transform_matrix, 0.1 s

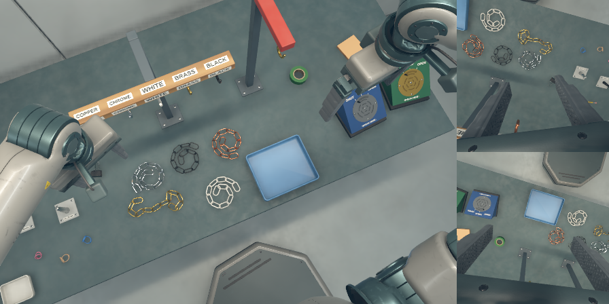R 426 -335 1356, 0 1 -100, 0 100 1, 128. L 578 136 1262, 6 -1 -100, -25 97 -2, 72. Camera 313 2 1984, 22 -12 -97, -52 -86 -1
right matrix: -1.000 0.000 0.001 0.426 0.000 1.000 0.006 -0.335 -0.001 0.006 -1.000 1.356; gripper: 0.128
left matrix: -0.967 -0.250 0.059 0.578 -0.250 0.968 -0.006 0.136 -0.055 -0.021 -0.998 1.262; gripper: 0.072

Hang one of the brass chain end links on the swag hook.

right matrix: -1.000 0.000 0.000 0.422 0.000 1.000 0.002 -0.361 0.000 0.002 -1.000 1.356
left matrix: -0.925 -0.374 0.070 0.563 -0.375 0.927 -0.014 0.147 -0.059 -0.039 -0.997 1.196; gripper: 0.059
